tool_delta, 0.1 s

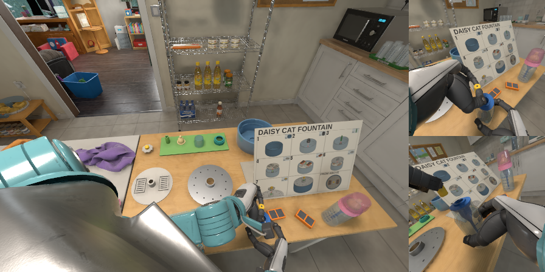R 180 587 158, -35 44 83, 92 0 39, 53, tips 16 11 125, 21 79 125, 4 79 125. L 170 483 178, 60 79 -11, -19 0 -98, 4, tips 18 -33 106, 19 -59 109, 6 -44 63. Base. Head 40 45. Camera 642, 0 71 71, 100 0 0

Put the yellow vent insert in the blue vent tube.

R500500500500500500485t500509500i500495500m500497500 L508513511492500509496t499496498i501508495m500500500 B500500500
